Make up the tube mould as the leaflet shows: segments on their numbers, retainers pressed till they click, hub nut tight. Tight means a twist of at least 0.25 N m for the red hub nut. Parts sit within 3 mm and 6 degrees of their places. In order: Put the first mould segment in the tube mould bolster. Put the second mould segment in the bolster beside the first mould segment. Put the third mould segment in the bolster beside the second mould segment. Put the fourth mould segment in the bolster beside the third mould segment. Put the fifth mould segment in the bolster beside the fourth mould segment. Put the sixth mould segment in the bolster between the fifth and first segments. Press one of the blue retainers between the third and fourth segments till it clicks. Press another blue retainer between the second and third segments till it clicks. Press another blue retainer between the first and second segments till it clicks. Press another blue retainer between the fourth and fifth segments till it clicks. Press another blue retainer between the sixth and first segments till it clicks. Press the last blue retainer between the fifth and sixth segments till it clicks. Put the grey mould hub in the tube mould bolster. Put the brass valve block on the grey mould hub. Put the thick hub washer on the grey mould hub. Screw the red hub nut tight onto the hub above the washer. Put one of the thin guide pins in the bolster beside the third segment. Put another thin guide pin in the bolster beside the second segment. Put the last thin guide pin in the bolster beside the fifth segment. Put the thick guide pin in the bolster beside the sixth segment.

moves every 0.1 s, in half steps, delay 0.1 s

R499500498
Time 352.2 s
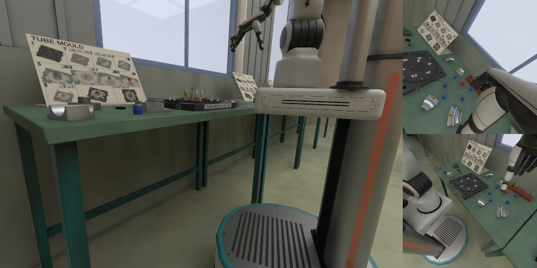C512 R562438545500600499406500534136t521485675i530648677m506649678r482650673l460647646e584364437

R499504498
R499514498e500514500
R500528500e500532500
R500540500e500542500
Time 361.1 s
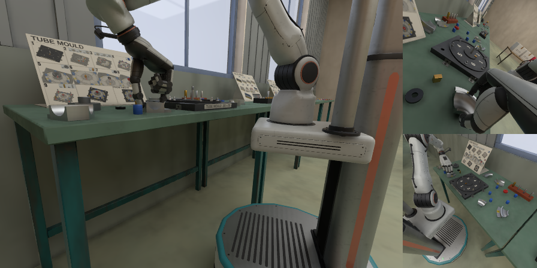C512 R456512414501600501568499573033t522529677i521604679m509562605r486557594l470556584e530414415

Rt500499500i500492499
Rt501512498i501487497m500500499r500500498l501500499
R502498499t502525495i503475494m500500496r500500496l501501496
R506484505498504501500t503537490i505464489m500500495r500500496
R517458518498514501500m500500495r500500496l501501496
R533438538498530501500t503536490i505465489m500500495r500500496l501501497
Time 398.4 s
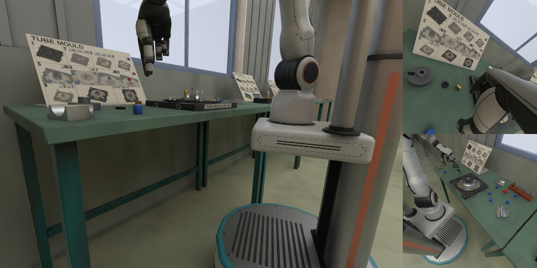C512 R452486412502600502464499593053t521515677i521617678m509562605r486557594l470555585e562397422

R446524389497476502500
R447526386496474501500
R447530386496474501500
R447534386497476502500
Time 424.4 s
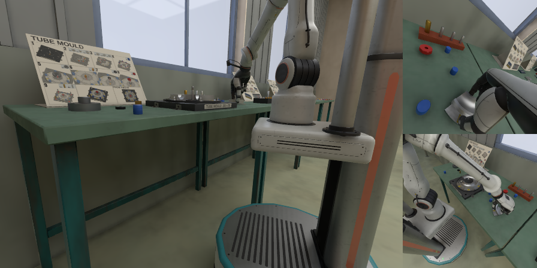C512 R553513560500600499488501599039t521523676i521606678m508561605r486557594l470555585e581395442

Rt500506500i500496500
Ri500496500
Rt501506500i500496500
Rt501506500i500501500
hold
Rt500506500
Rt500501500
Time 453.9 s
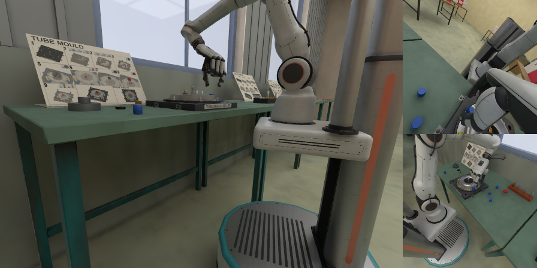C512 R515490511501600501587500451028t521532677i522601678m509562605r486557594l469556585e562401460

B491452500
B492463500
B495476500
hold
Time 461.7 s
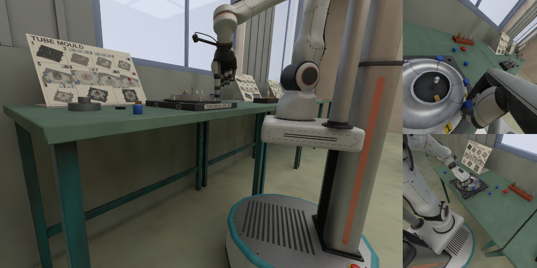C512 R517502477501600500514500599009t522543676i523584678m509564589r485561580l469560572e610395461

R502506499
R500508500
R501508502
hold
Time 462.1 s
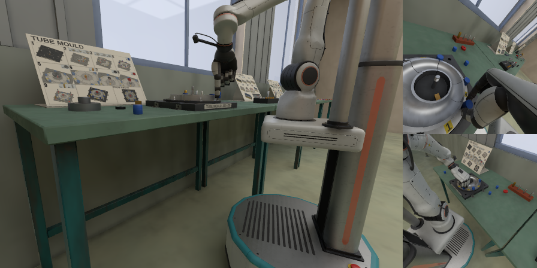C512 R517503476501600500514500599009t522543676i523584678m509564589r485561580l469560572e610395461

hold
hold
hold
R501508502
R501514502
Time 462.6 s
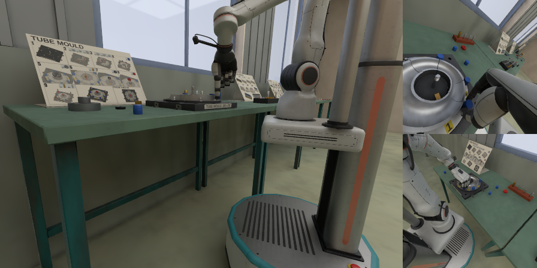C512 R517504476501600500514500599009t522543676i523584678m509564589r485561580l469560572e609395460

R501518502i505469487
R501520502
R501518502
Rt502533488i495470486
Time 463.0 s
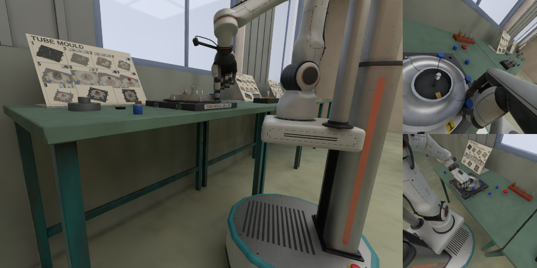C512 R518506476500600500515500599007t523544676i534581678m509564589r485561580l469560572e608394460

hold
hold
R513502501
R512492499
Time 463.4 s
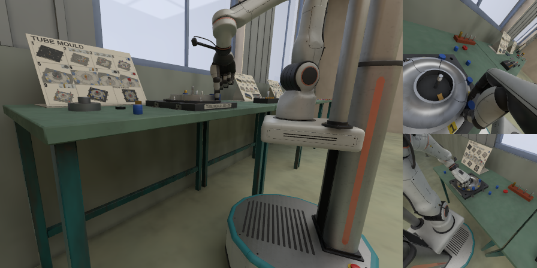C512 R516506477500600500514500599008t516543676i522582677m509563589r485561580l469560572e607395460

R512490499
hold
hold
hold
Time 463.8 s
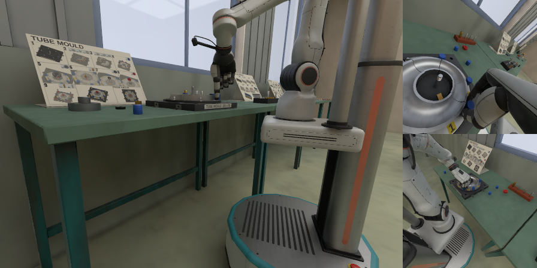C512 R516506477500600500513500599009t519543676i522583678m509563589r485561580l469560572e608395460

R510490500t503517495i503483494
R509486499t499500500i500499500
R509480499t499499500i500501500
R504476502t498499500i500501500
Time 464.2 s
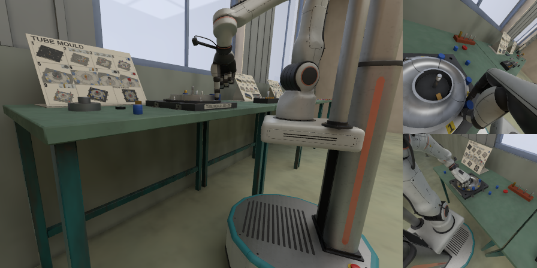C512 R517505477500600500514500599011t521541677i522584678m509563589r485561580l469560572e609395460

R494464516500502500500t499499499i500501499
R483456538500504500500t500499499i500502499
R468468573500506500500t501494500i499511500m500498504r500497504l501498504
R452488603500508500500t502491500i499514500m500496506r501496505l500498504
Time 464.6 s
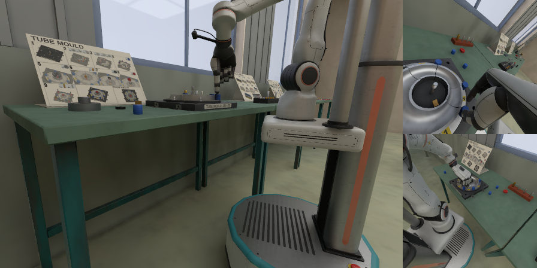C512 R516497480500600500515500599014t519539676i523586677m509564589r485561580l469560572e611395460

R443500619502510499500t502494501m500499510r500498508l501497508
R444502620503510501500i499506500m500500506r500499505l501499504
R445504618503508501500m500501508
R446506619504508502500m500501506r500500503l500500502
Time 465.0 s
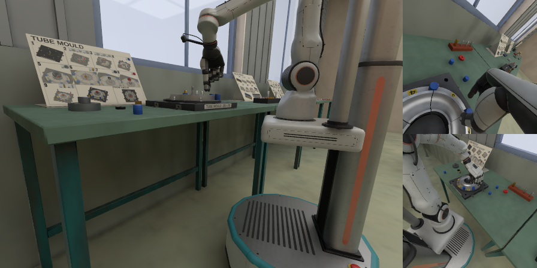C512 R504497504502600498522501598028t521531677i521600678m509561599r486557588l469557579e597394459

R445510618504510502500m500500503r500500503
R445512618504510502500m499501503r500500503l500500502
R444516616504510502500r500500503l501500502
R449522610504508502500r500500503l501500502
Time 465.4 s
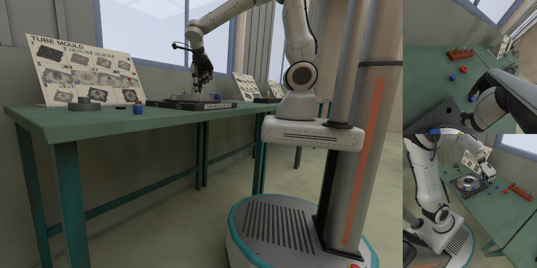C512 R492499529502600498529502596028t521532677i521601678m509561604r486557591l469557581e578397466

R457530590504506502500i500499500
R469534565505506504500l500499502
R485522535
Rt500501500l501499501
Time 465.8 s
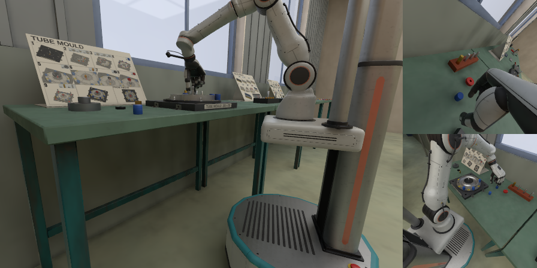C512 R482505549502600498534502594029t521532677i521601678m508562605r486557594l469556584e563404476

Rl501500500
hold
hold
hold
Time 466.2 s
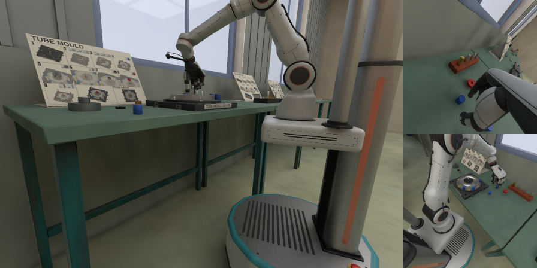C512 R482506550501600499535500594028t521532677i521601678m508562605r486557594l470555584e563405476

hold
hold
R503498498
hold
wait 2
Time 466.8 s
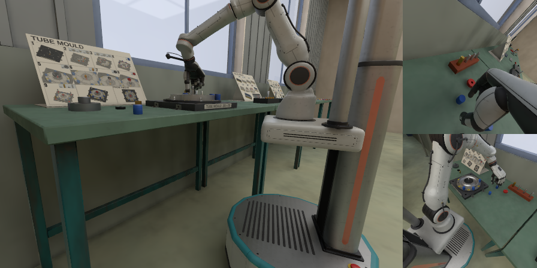C512 R482506550500600500535500594028t521533677i521601678m508562605r486557594l470556584e563404476

R494510519t500506500i500496500
R488522535
R491532530499500498500t500506500i500496500
R497530514t500505500i500495500
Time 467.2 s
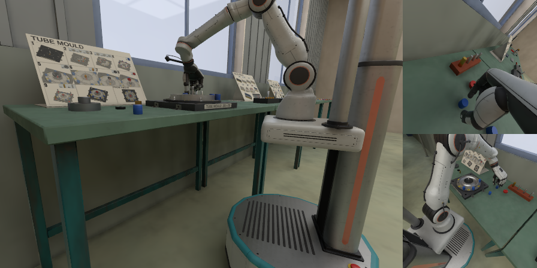C512 R480510555501600499535500594021t521538677i522599678m508562605r486557594l470556584e560406479

R501524504t500505500
R501512502t500505500i500495500
R502506499t500505500i500495500
Rt500505500i500495500
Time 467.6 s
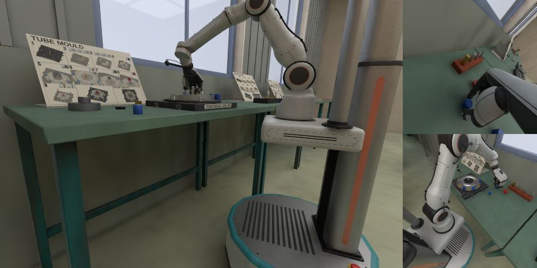C512 R479514556501600499535500594013t521544677i522594678m508562605r486557594l470556584e557408480

Rt500505500i500495500
Rt500501499i499498499
Rt501513496i501487496m500500498r500500498l500500498
Rt503526490i504475491m500499495r500500496l500500496
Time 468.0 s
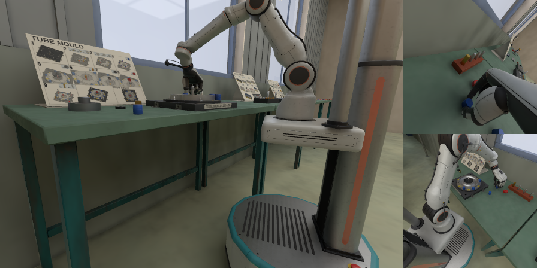C512 R479514556501600499535500594009t521546677i522591678m508562606r486557594l470556584e557408480

Rt504534486i506467487r500500496l501501496
Rt503533487m500500495r500500496l501501496
R503496501m500500495r500500496l501501496
R501488497t503531488r500501496
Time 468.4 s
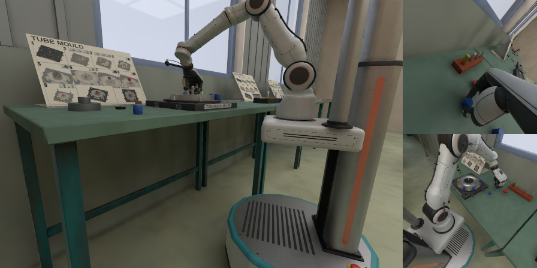C512 R480514556501600499535500594006t522549676i524590678m509562599r486557589l470557579e557408480

R494464477m500500496r500501496l500501497
R486442451m500500496r500501496l500501497
R475438418500498500500
R466452390500496500500t504531488m500500496r500501496l500501497
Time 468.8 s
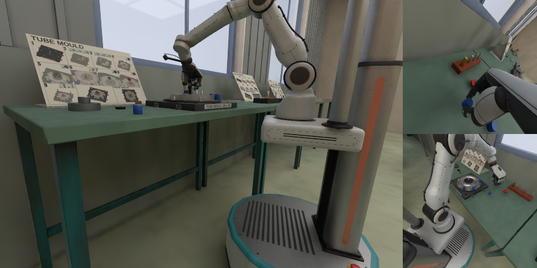C512 R477506549501600500535500594006t521549676i524590678m509562594r486558583l470558575e559406478

R460466375
R460474370499498498500m500501497r499502498l500501498
R458480371497496499500
R459486373t505531488m500502498r499502499
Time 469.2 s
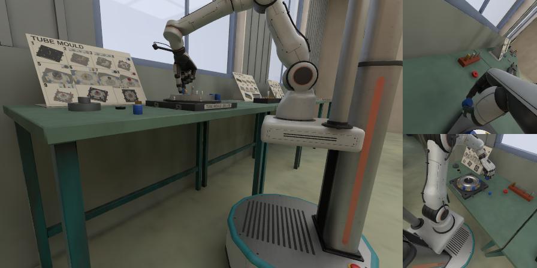C512 R469499522501600501533499595006t521549676i524590678m509562590r486559580l469559572e560405468

R461490372497496499500
R461496376
R471512404497498499500
R480524436
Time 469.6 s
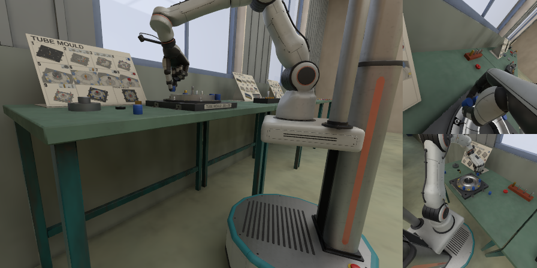C512 R460498495501600501531499595007t522549676i524590678m509564589r485560580l469559572e556406460

R491518470
R499506491
hold
hold
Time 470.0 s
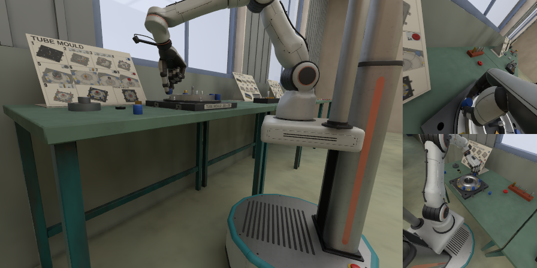C512 R458501489501600501530499595007t522549676i524590678m509564589r485560580l469559572e552408458

R503498501498498501500
hold
hold
hold
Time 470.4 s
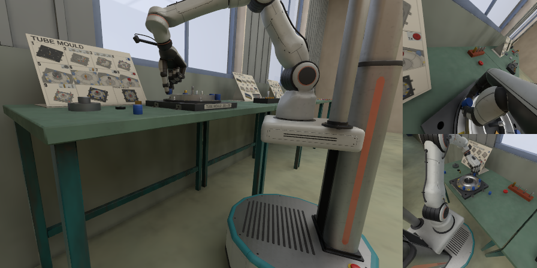C512 R458501489501600500529500596007t522549676i524590678m509564589r485560580l469559572e553408458

hold
R502498503
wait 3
R508500497
R513504494
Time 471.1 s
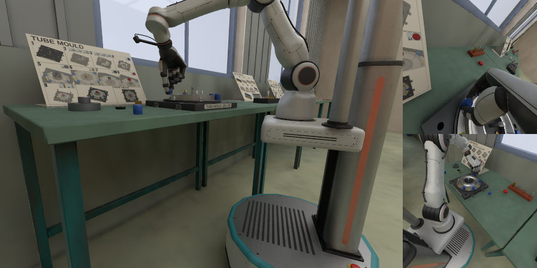C512 R458501489501600500529500596007t522549676i524590678m509564589r485560580l469559572e553408458

R508506494
R503506498
R501508502
R503508501
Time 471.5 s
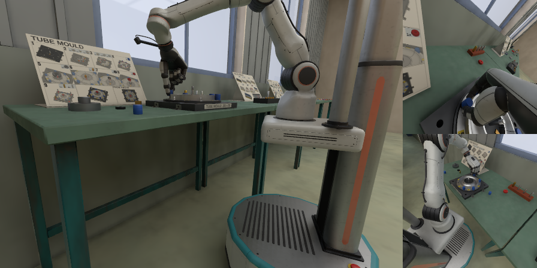C512 R459503488501600500529500596007t522549676i524590678m509564589r485560580l469559572e554408458

Rt506531488r500501499
hold
hold
R502506503
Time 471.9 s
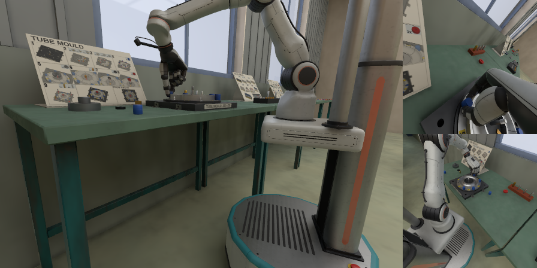C512 R460504488501600500529500596007t523549676i524590678m509564589r486561579l469559572e553408458

R502514503
R501518502
R501518502
hold
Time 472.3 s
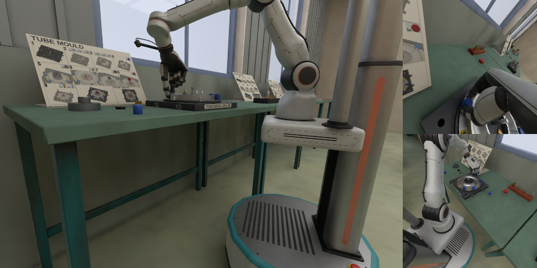C512 R459505488501600500529500596007t524548676i524589678m509564589r486561579l469559572e553408458

R502518503t502533487
R502516503
hold
R502514503
R502502503
R502492503
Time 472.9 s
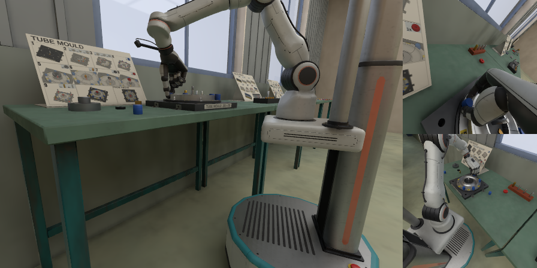C512 R459506488500600500529500596007t523548676i524589677m509564589r486561579l469559572e553408458

R502490503
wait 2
R502488503t501517495i501484495
R502486503t499500500i500499500
R502480503t500499500i500501500
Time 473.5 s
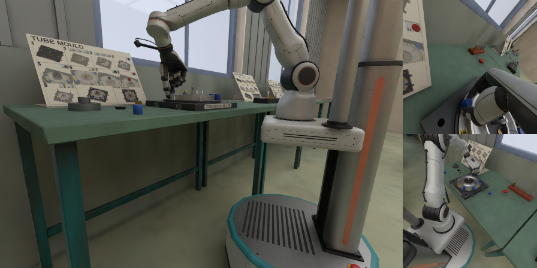C512 R460505488501600500529500596008t523547677i523589678m509564589r486561579l469559572e553408458

R505472504501502502500t500499499i500502500
R512456511500506500500t501500499i501502500
R526444524500512500500t500499500i500503500
R555454552500528500500t500489500i500509500m500498506r500498505l501498505
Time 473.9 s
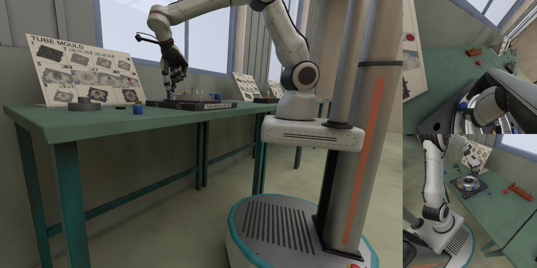C512 R461497490501600500532500595011t523545676i524591678m509564589r486561579l469559572e555407458

R583476579499542498500t499488500i498510500m500497510l500498505
R594494591499548498500i498506500m500497511r500498510l501498508
R597502591499548498500t499496500m500500509r500498507l501499506
R597510591501548497500m500501506r500500505l500500504
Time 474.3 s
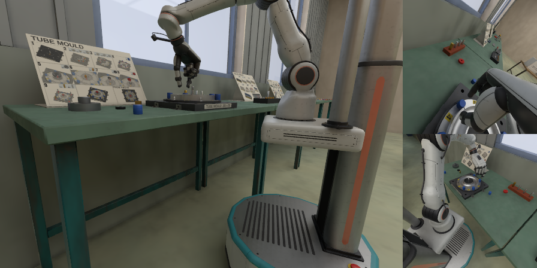C512 R478493506500600499560501580026t522533676i522601678m509560600r486558588l469557579e562403463

R596516592501548497500m500500503r500500503l500500502
R593526589501548497500m500501503r500500503l500500502
R584536581502544496500
R567550563502534496500r500499502l501499502
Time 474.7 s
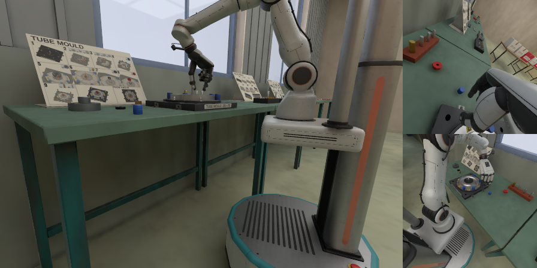C512 R497497526499600499584501555027t522532676i522601678m509561605r486558593l469556583e566402470

R545552542501524497500
R524534520
R509512506
hold
